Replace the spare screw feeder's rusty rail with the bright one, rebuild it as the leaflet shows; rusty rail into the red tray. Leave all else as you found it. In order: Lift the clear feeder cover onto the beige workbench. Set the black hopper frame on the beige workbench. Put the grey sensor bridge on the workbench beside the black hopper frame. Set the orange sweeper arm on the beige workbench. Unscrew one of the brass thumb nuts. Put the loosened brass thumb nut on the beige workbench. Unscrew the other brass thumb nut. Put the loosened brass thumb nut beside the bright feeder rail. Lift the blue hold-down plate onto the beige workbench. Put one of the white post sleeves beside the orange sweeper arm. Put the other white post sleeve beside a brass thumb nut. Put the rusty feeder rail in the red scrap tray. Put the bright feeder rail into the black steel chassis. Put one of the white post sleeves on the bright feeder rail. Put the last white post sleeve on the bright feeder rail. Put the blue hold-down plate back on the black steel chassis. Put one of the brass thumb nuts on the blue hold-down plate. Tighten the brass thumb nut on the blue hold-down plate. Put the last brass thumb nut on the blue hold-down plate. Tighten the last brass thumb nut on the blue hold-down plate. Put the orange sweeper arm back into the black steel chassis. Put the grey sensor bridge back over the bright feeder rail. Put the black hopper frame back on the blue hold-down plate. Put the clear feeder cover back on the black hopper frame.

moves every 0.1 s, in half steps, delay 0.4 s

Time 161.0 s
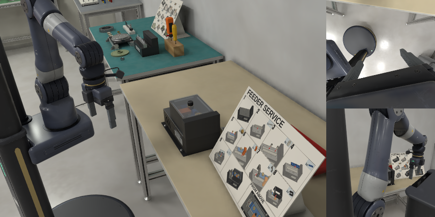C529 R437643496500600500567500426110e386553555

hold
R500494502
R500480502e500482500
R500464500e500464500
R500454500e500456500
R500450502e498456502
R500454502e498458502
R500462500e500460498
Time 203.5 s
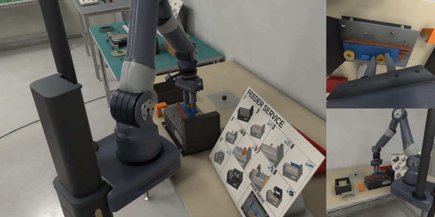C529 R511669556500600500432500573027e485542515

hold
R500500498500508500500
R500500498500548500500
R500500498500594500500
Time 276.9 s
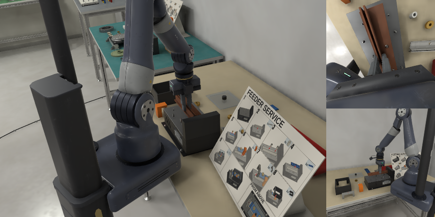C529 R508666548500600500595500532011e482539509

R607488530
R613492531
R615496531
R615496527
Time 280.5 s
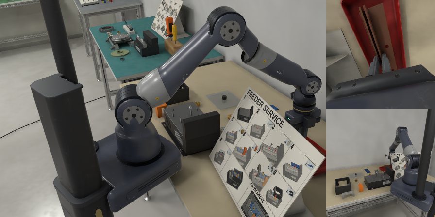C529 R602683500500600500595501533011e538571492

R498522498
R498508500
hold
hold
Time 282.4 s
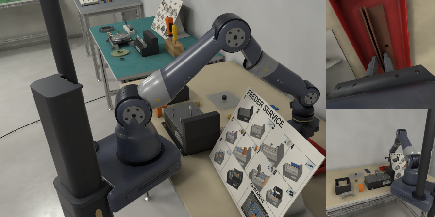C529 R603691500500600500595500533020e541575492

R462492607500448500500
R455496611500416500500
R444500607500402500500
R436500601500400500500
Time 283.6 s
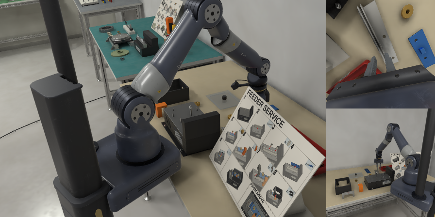C529 R574685546501600499502500600025e525565518

hold
R500498498
hold
hold
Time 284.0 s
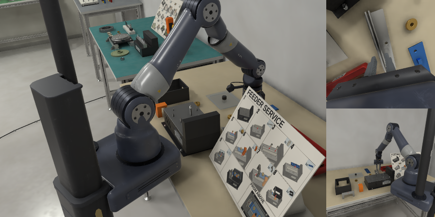C529 R571686547500600500492500600025e524564518

R500498498
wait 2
R498516500
R498532500
R498534500
R498526500
R498516500
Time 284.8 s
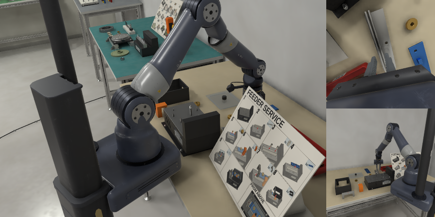C529 R572687547500600500492500600025e524564518

R500508500500500500475
hold
hold
hold
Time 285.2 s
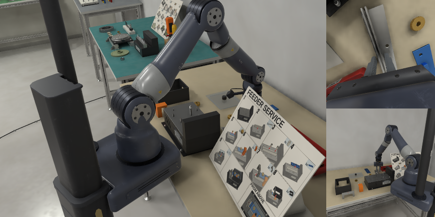C529 R571694547500600500492500600025e527568520

hold
hold
hold
R498498498
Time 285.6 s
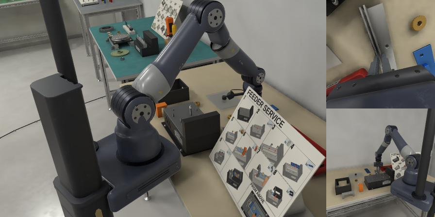C529 R571695547500600500492500600011e527569521

R496498498
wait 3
R498474498
R496446500500504500500
R490410510502516498500
R478390520502530500500
R457390531500546500500
R431406538500562500500
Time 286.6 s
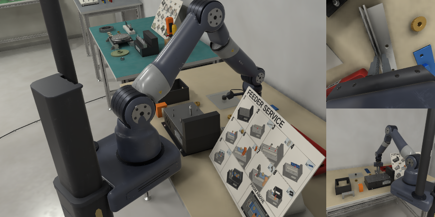C529 R571693547499600499492501600011e527568520

R407432530500570502500
R388454517502578502500
R380474501502580502500
R376486491500578502500
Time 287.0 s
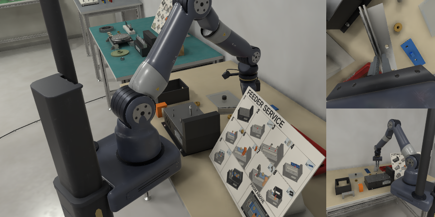C529 R566672551501600500515500599011e515556517

R376494481500570502500
R381498475500560502500
R395498474502544502500
R415500478502526500500
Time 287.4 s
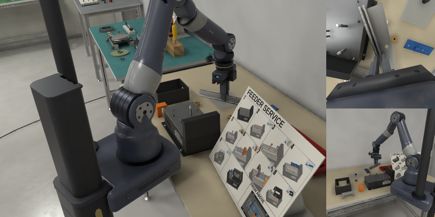C529 R543662555501600500566499575011e498545514

R438502483500512500500
R460502487500504502500
R482500492
hold
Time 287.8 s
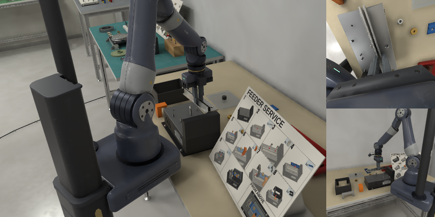C529 R517662550500600500593500538011e484539508

hold
hold
hold
hold
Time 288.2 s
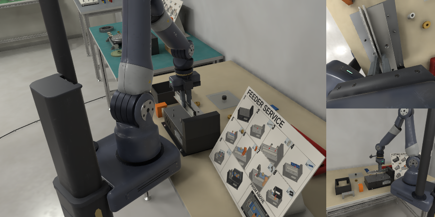C529 R507664547500600499595500532011e479538506

R502498500
hold
hold
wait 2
R500500498502502500500
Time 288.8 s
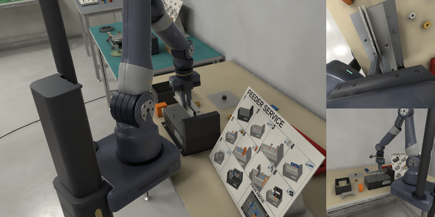C529 R507664548500600499595500532011e480538506

R502504498
R502506498
R500506498
R498506498
R500508498
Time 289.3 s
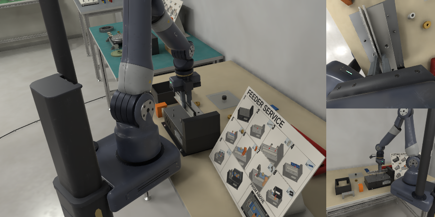C529 R508665548500600500595500531011e480538506

R500508500
R500506498
R500506498
R500506498
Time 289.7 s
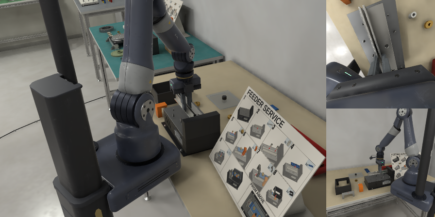C529 R508667548500600500595500531011e481539508

R500506498
R500506498
R500506500
R500506500
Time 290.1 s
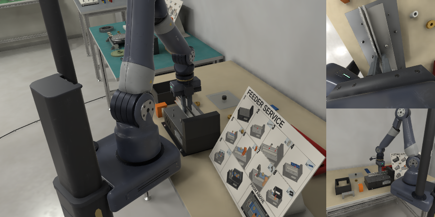C529 R508669548500600500595500531011e483539510

R500506498
R500506498
R500506498
R500506498
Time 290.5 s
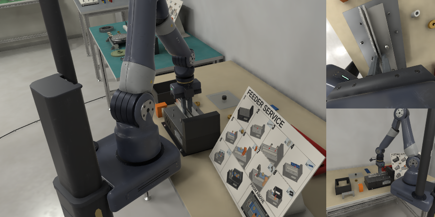C529 R508672548500600500595500531011e484540512

R500508498
R500506500
R500506500
R500506498
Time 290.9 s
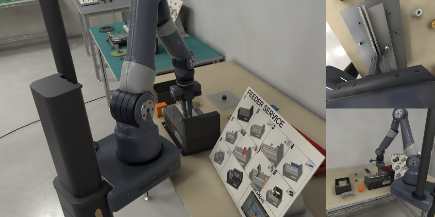C529 R508674548500600500595500531011e485541514

R500506498
R500504498
hold
hold
